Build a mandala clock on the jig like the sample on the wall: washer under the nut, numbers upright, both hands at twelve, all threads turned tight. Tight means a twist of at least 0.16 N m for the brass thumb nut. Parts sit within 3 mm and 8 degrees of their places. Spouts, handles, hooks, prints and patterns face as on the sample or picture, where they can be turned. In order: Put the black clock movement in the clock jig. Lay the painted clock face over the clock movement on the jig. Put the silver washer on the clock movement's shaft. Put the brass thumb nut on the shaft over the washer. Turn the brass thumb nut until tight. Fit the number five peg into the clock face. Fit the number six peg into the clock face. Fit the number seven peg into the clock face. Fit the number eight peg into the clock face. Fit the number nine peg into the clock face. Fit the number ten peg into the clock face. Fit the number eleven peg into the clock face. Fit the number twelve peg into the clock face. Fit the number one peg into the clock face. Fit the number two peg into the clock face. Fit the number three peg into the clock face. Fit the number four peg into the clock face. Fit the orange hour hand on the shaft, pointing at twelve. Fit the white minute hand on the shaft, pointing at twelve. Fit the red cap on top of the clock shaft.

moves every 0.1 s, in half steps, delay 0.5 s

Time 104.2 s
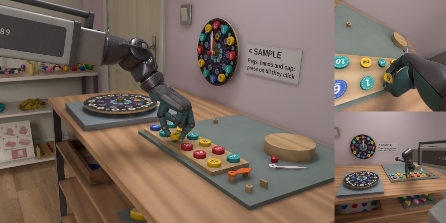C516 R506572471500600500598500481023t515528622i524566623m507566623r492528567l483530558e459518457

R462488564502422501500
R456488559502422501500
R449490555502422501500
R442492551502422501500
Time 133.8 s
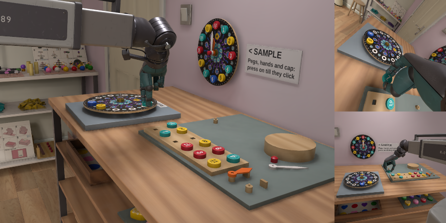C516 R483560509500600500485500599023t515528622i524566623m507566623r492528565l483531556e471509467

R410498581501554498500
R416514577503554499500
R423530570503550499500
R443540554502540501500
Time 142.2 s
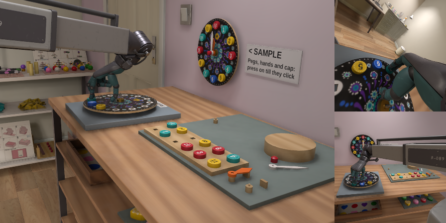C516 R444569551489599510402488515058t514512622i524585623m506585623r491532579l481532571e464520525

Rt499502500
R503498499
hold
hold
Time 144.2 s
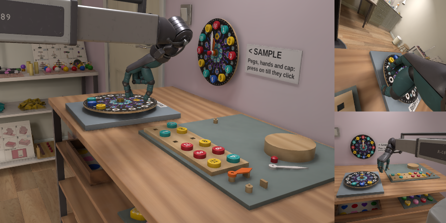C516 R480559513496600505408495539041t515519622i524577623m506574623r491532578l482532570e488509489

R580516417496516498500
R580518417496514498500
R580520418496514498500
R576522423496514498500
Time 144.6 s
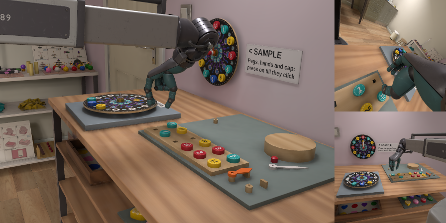C516 R497560495498600503413496550039t515520622i524575623m506574623r491532578l482532570e501509472

R558524440497512497500
R539522460497508497500
R519516480
R507510494
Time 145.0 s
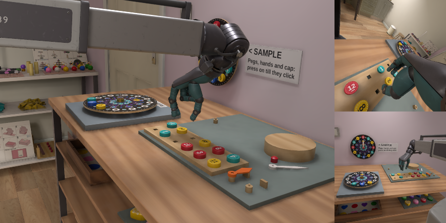C516 R514563477499600502420498559039t515520622i524575623m506574623r491532578l482532570e515512455

R502506501500500500500
hold
hold
hold
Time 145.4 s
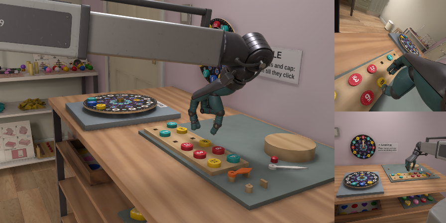C516 R525568465500600500424500565039t515520622i524574623m506574623r491532578l482532570e525516442

hold
R500504500
R502510501
R502518501
R502524501
R502526501
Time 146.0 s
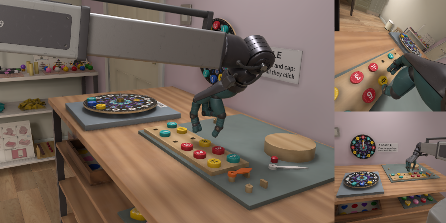C516 R526569465500600500424500565039t515520622i524574623m506574623r491532578l482532570e525516442

R502524501
R502518501
R500510500
R501504498
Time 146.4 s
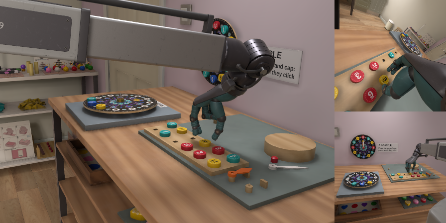C516 R526571465500600500424500565039t515520622i524574623m506574623r491532578l482532570e526518442

Rt500501500i500497500m500498500
Rt500505500i500494500m500494500
Rt500508500i500491500m500491500
Rt501511500
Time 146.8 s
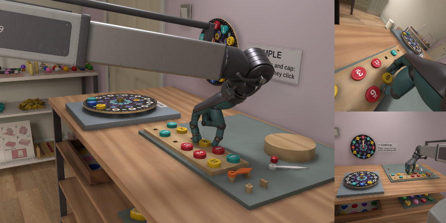C516 R526576465500600500424500565039t515521622i524574623m506574623r491532578l482532570e526523443

Rt501511500i500493500m500494500
Rt501502499i500496499m500498499l501500500
Rt501509496i499493498m500494497r500499496l501500497
Rt502516494i498490498m500491496l502499496
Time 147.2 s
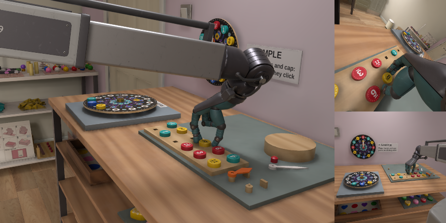C516 R526576465500600500424500565035t514521622i524571623m506571623r491532578l482532570e526523442

Rt502517494i498490497r500499496
Rt502518494i499488497m499490496r500499496l502500496
Rm499490497r500499496l502499496
Rr500499496
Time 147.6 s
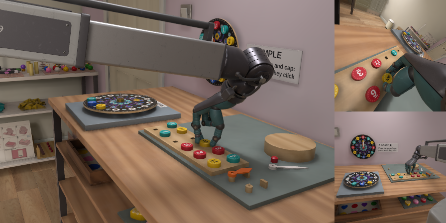C516 R526576465500600500424500565026t515526622i524567623m506567623r491532578l482532570e526522442

Rr500499496l501499496
hold
R502498501r500499496l500500497
R502490501r500499496l500500498
R502478501
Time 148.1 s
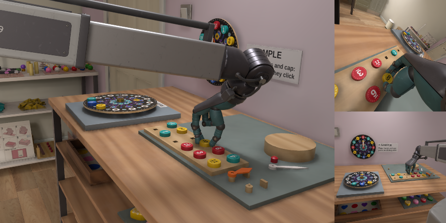C516 R526576465500600500424500565023t515528621i524565623m506565622r492530573l483531564e526523442

R499468502500502500500r500500496l500501498
R487464516500508500500
R470464535500516500500
R447466560500528500500r500500497
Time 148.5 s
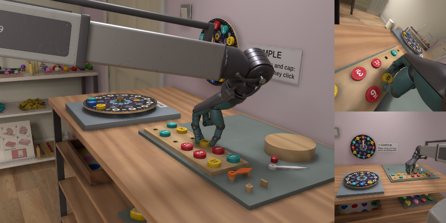C516 R526576465500600500424500565023t515527621i525565623m506565623r492529569l483530560e526523442

R429472581500538500500
R417478593500544500500
R416484597500546500500
R413486598502546501500
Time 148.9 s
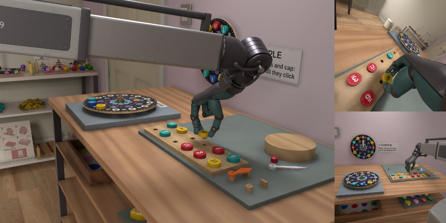C516 R523568469500600500428500570023t515527621i525565623m506565623r492529565l483531557e522516444

R413486598502546501500
R413486598502546501500
R415486599503546499500
R415486599503546499500
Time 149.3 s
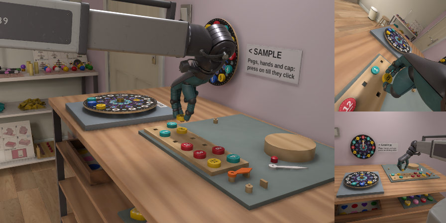C516 R509563485500600499449501586023t515527621i525565623m506565623r492529564l483531556e507512452

R415486599500546500500
R415488599500546500500
R415488599503546499500
R413490598503546499500
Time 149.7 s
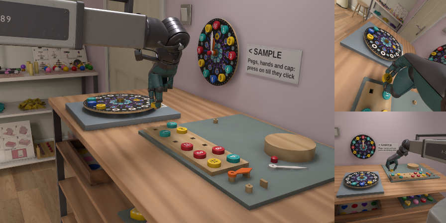C516 R490560506500600500480500598023t515527621i525565623m506565623r492529564l483531556e482509464

R415492599501546498500
R415496599501546498500
R416502597503546499500
R421516590503546499500
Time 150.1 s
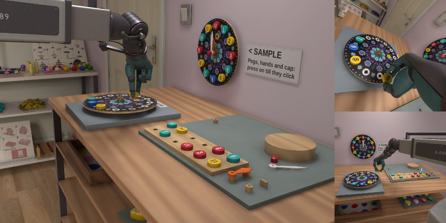C516 R472558527500600499514501599023t515527621i525565623m506565623r492529564l483531556e458506479

R428530585501544498500
R446540566500534500500
R464542544502524501500
R483530519502512501500
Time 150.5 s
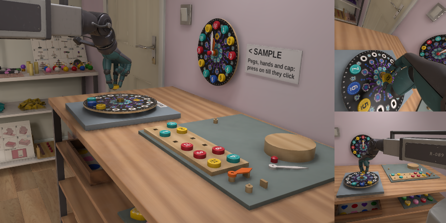C516 R453556548501600500546500589023t515527621i525565623m506565623r492529564l483531556e435505497

R496516505
hold
hold
hold
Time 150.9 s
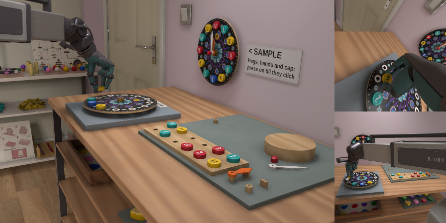C516 R439563564501600500568499573023t515527621i525565623m506565623r492529564l483531556e416510516

hold
R502500501500502500500
hold
hold
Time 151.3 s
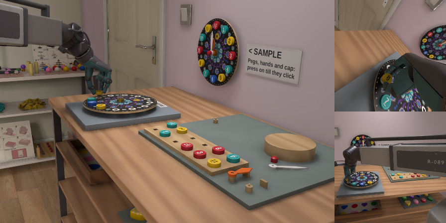C516 R438566566501600501571499571023t515527621i525565623m506565623r492529564l483531556e413514519

Rt501518494i497488497
hold
hold
R501502498
R501504498502502501500
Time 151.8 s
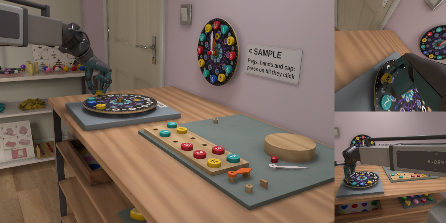C516 R438566566501600501571499570023t515527621i524565623m506565623r492529564l483531556e413514519

R500506500
R502506501
R503504499
R503502499t501514496i499491498m500493497
Rt500505499i500497499m500498499r500500499
Rt500499500i500501500m500501500r500500501
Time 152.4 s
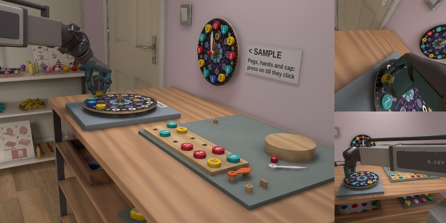C516 R437567566501600501572498570023t514527621i523565623m506565623r492529564l483531556e413514519

Rr499500500
Ri500501500m500501500r500500499
Rt500499500i500501500m500501500r500500499
Rt500497500i500503500m500503500
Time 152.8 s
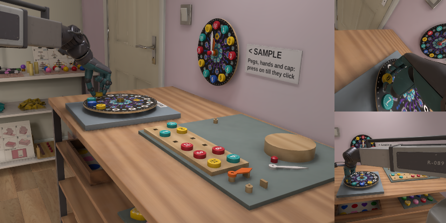C516 R437568566501600501572498570023t514527621i523565623m506565623r492529564l483531556e413515519

Rt500495500i499504500m500504500
Rt500497500i500504500m500505500r500500502l500500502
Rt501499500i500503500r500500503
R503498499i501502500r499502509l500500507
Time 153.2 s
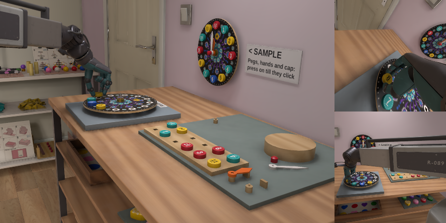C516 R437568566501600501572498570027t514525621i524567623m506567623r492529565l483531557e413515519

R503492499t501497500i500505500m501505500l500501510
R503484499t500493500i500508500m501508500r499501505l500500506
R503482499t500490501i500511500m501510500r500501503
R503488499t500491501i500509500m500509500r500501503l500501502
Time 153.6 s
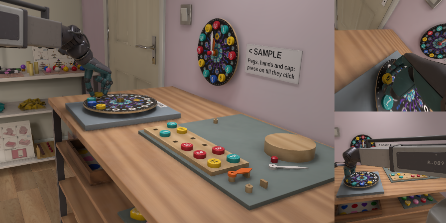C516 R437568566501600501572498570035t514521621i523571623m506572623r492529566l483531557e413515519

R503494499t500494500
Rr500501503l500501505
hold
Rr500500501
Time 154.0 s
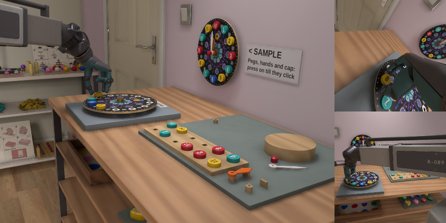C516 R437566566501600501572498570045t515518622i523578623m506578623r491530574l482531565e413514519

hold
R503500497500490500500
R503498493500478500500
R505496487499458502500
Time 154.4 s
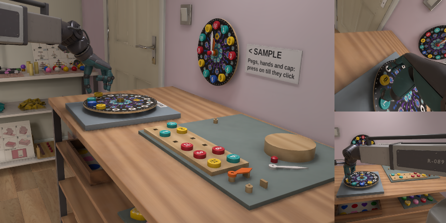C516 R437564566501600501572498570060t515510622i524585623m506585623r491532578l482532569e413512519

R509496484501442503500
R510496482502432501500
R510496480502426501500
R509494480501424503500
R510494480501424503500
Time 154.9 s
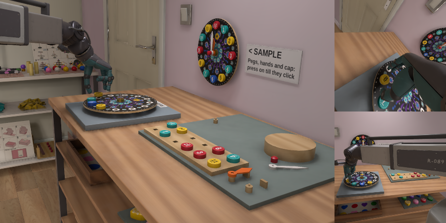C516 R438564565501600501566498575060t515510622i524585623m506585623r491532579l482532570e414512517

R510494482506428500500
R508496482512436498500
R506496485514452497500
R505498489512470498500
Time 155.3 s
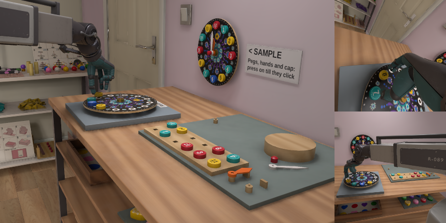C516 R439564562501600501525499597060t515510622i524585623m506585623r491532579l482532570e426512510

R504500495507486499500
hold
hold
hold
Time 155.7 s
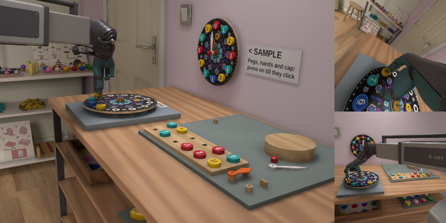C516 R440563558501600505474495596060t515510622i524585623m506585623r491532579l482532570e439512507

hold
R503506497504500502500
R504512495508500501500
R504518495511500500500
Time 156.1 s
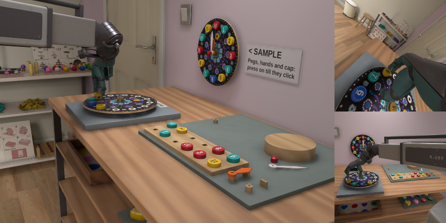C516 R441563557501599511461490591060t515510622i524585623m506585623r491532579l482532570e442513506

R503520497512500498500
R503518497
R503510499
R503508499502500501500
R503512499
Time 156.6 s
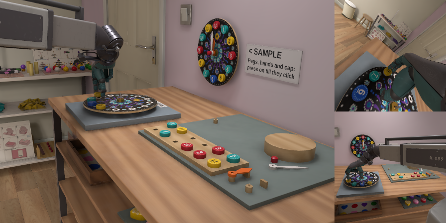C516 R441564557501599515461487591060t515510622i524585623m506585623r491532579l482532570e442515504

R503522499491502496500
R503530499480502491500m500498500
R503530497483502495500
R503526497490500498500
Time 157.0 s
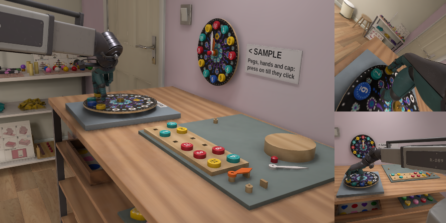C516 R441568557502598519461483590060t515510622i524585623m506585623r491532579l482532570e442519502

Rt502496501i500497500m500495500
R503526497496498498500t502495502m500494501
R502518501502498501500t502494502i500496500m500493501
R501506503506500502500t502493501i500495500m500493501
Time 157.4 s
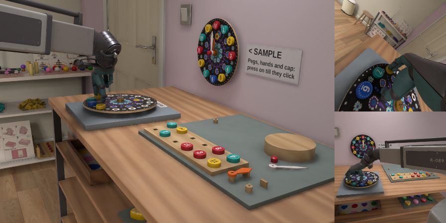C516 R441569556505599513461490592060t514513621i524587623m506588622r491532579l482532570e441519504

R501496503507500503500t503493501m500493500
R502484501t503494501i500499500m500497500
R502476501498500504500t502495501i500501501m500502500
R501474503490500504500t499500500i500502500m500503500
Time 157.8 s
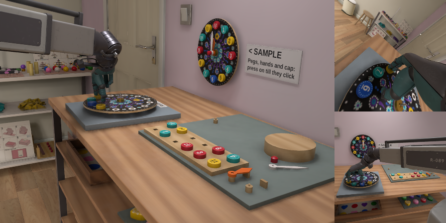C516 R441569556504599514461489591060t514514621i524587623m506588622r491532579l482532570e442519504

R501482503488500502500t498503499i500501500m500503500
R502488501492500499500
R503494499496500498500
R503498499498500499500t500501500
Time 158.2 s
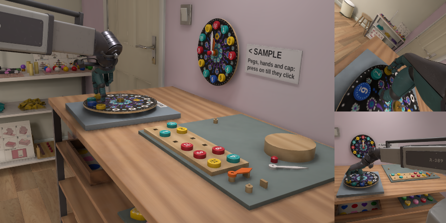C516 R441567557502599517461485591061t517507623i524583623m506581623r491532579l482532570e442519503

hold
hold
R512494488500510500500t500503500i500496500m500496500
R525486471499524502500t500506500i500495500m500493500
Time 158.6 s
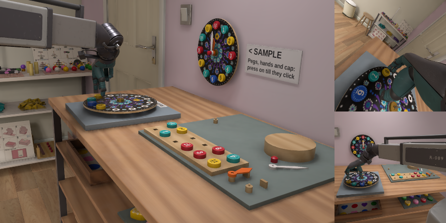C516 R441563557501599510461491592061t515509622i524585623m506585623r491532579l482532570e442514506

R546478448497544501500t500509500i500495500m500495500
R565476428497560501500t500508500i500495500m500495500
R577484415498570499500t500501500i500495500m500495500
R581492410498574499500t500499500i500495500
R582496408496576500500t500499500
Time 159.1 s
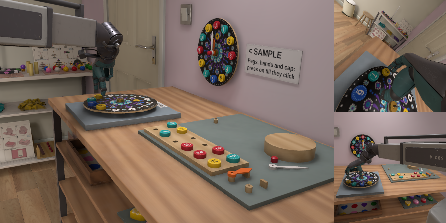C516 R443563555502600510466492594057t515511622i524583623m506583623r491532579l482532570e442512503

R584498407496576500500t500502500
R584500407497576501500t500503500
R584500407498576499500i500498500m500498500
R584500407496576498500t500508499i500495500m500496499r500499496l500500498
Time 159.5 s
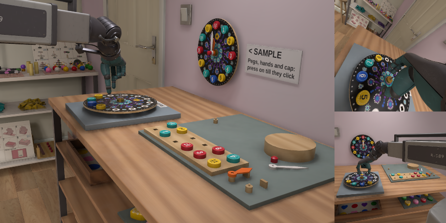C516 R454559542504600507503493600044t515519622i524577623m506577623r491532579l482532570e441509490

R584502407496576500500t500501500i500501500m500501500r500500499l500501501
R587502406497576501500i500502500m500502500
R587504406497576501500r500500501
R585506406497576501500l500500501
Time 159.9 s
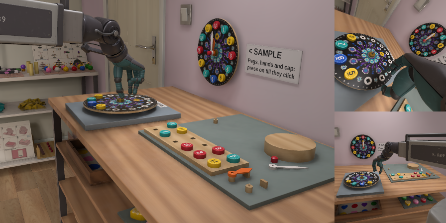C516 R471558523505600503555495583041t515519622i524574623m506574623r491532579l482532570e441508476

R584508407498576499500
R584510407498576499500
R584512407499576502500
R585516406499576502500
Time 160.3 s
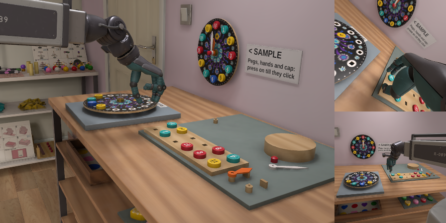C516 R488559503504600500590497543037t515522622i524574623m506574623r491532578l482532570e446508469

R584518407498576499500
R584518409498576499500
R579520414499572502500
R564522431499556502500
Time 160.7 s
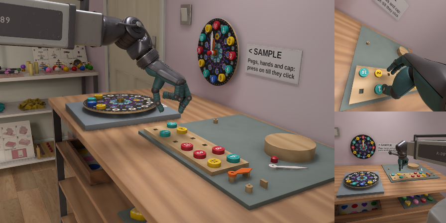C516 R508561481502600499598498482039t515521622i524574623m506574623r491532579l482532570e462509466

R543524453498540499500
R522518474498522499500
R508512490
R503506499
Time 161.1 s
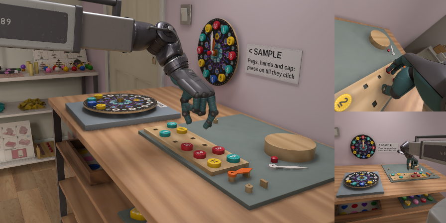C516 R523564464500600500579500439039t515521622i524574623m506575623r491531579l482532570e478511464

hold
hold
hold
hold
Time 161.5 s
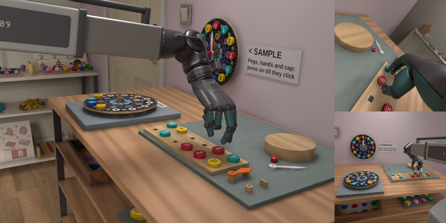C516 R532568453500600500556500417039t515521622i524574623m506575623r491531579l482532570e492515461

R502504501
R502510501
R501518503
R501524503
R501526503
R502522501
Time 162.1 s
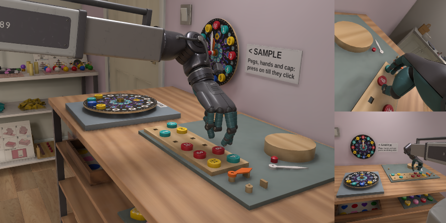C516 R532569453500600500556500417039t515521622i524574623m506575623r491531579l482532570e492516461

R500516500
R501510498
hold
R502502501
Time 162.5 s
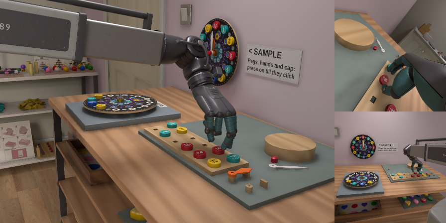C516 R532572453500600500556500417039t515521622i524574623m506575623r491531579l482532570e492519462

R502502501t500502500i500498500m500498500
Rt500506500i500495500m500495500
Rt500509500i500492500m500492500
Rt500512500i500490500m500490500
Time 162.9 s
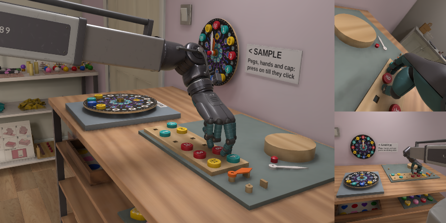C516 R532576453500600500556500417039t515520622i524574623m506575623r491531579l482532570e493522462

Rt500504499i500498500m500498500r500500499
Rt501510497i499496499m500497499r500499496l501500498
Rt502517494i499493498m500493497l501499496
Rt502519493i499490497m500491496r500499496l502499496
Rt502519493i499489497m500489496r500499496l502499496
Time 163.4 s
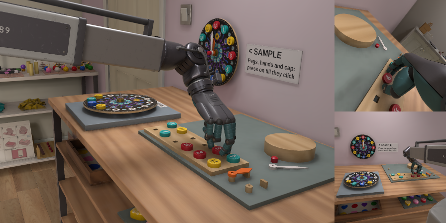C516 R532576454500600500556500417031t515524622i524570623m506570623r491531579l482532570e493522462

Rt502518494r500499496l502500496
Rr500499496l501499496
Rm499490497r500499496l501499496
Rt502519494r500499496l500499496
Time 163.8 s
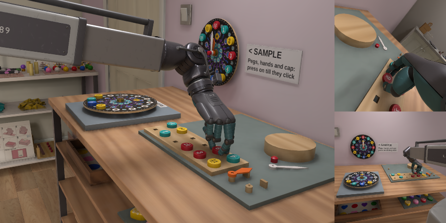C516 R532576453500600500556500417024t515528622i523567623m506567623r492531576l482532568e493522462

hold
R500496500r500499496
R500490500r500499496l500501498
R502478501
